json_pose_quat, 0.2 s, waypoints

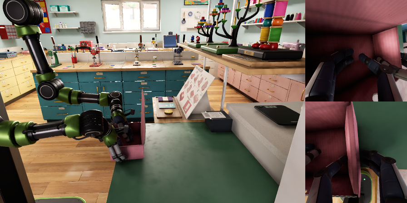R 528 -86 26, 37 11 -92, 9 -99 -8, 31, tips 0 -28 146, 12 20 147, -12 20 147. L 544 30 28, 40 -48 -78, -17 -87 46, 11, tips 0 15 146, 12 -14 147, -12 -13 146. Base. Camera 642 -750 514, 2 94 -35, 100 -3 -1
{"right": {"position": [0.528, -0.086, 0.026], "rotation": [0.050, -0.980, -0.035, -0.190], "gripper": 0.031, "thumb": [0.000, -0.028, 0.146], "index": [0.012, 0.020, 0.147], "middle": [-0.012, 0.020, 0.147]}, "left": {"position": [0.544, 0.030, 0.028], "rotation": [0.249, 0.942, -0.033, 0.220], "gripper": 0.011, "thumb": [0.000, 0.015, 0.146], "index": [0.012, -0.014, 0.147], "middle": [-0.012, -0.013, 0.146]}, "base": [0.000, 0.000, 0.000]}

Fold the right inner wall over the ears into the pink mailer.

{"right": {"position": [0.534, -0.092, 0.025], "rotation": [0.059, -0.979, -0.045, -0.189], "gripper": 0.017, "thumb": [0.000, -0.027, 0.145], "index": [0.012, 0.015, 0.147], "middle": [-0.012, 0.015, 0.147]}, "left": {"position": [0.541, 0.031, 0.017], "rotation": [0.247, 0.944, -0.033, 0.216], "gripper": 0.033, "middle": [-0.012, -0.055, 0.150]}}
